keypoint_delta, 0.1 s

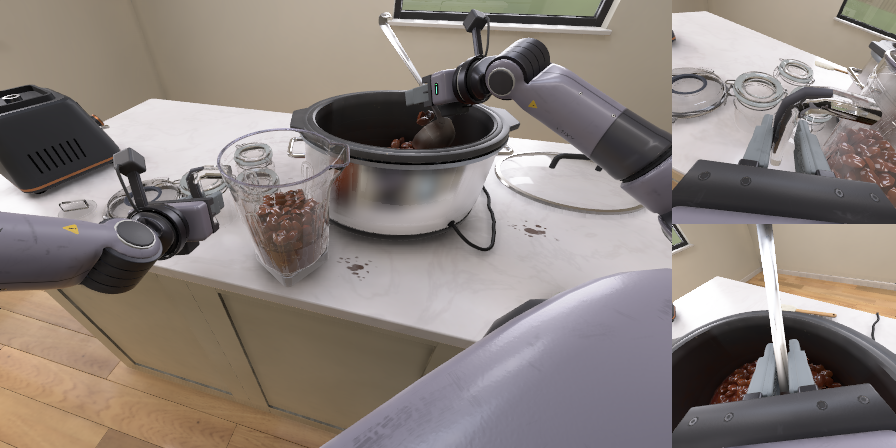R 161 210 615, -42 44 79, 89 3 46, 16. L -219 309 401, 2 38 92, 100 -8 1, 29. Camera 439, 0 67 74, 100 0 0

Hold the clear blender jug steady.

R491511504537521507511519489 L498500500472503500530499500
